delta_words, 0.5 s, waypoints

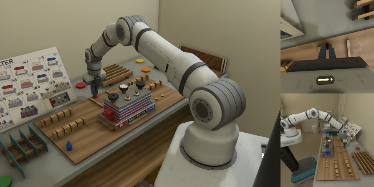R -235 655 1133, -8 99 11, 80 0 59, 9. Base. Camera 703, 1 50 86, 100 -1 0

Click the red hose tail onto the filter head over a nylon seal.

R right 81 up 133 near 106 tipaway 0 close 9 B500500500
